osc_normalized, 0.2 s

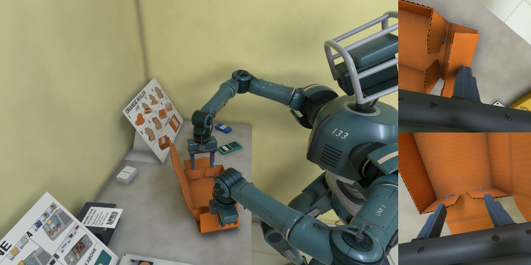R 514 -143 79, 1 6 -100, 100 10 1, 67. L 484 129 71, 2 -20 -98, -11 97 -20, 0. Base. Camera 599 656 742, -8 -84 -53, -99 10 -2

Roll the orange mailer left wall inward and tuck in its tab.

[0.000, 0.000, 0.000, 0.000, 0.000, 0.000, -0.23, 0.016, -0.124, 0.058, 0.209, 0.027, -0.001, 1.00, 0.000, 0.000, 0.000]
